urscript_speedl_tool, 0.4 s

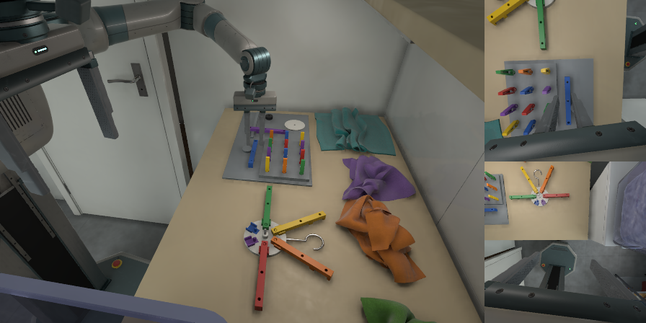R -252 234 323, 0 100 0, -32 0 -95, 128. L 28 507 756, -1 100 -7, -100 0 5, 31. Base. Camera 592, -2 62 79, 100 3 0

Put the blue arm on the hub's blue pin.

speedl(in_tool([0.000, 0.000, 0.000, 0.00, 0.00, 0.00]), a=5) # right
rq_move(0) # right
speedl(in_tool([-0.016, 0.004, 0.022, -0.01, -0.01, 0.08]), a=5) # left
rq_move(194) # left
set_base([0.000, 0.000, 0.000])
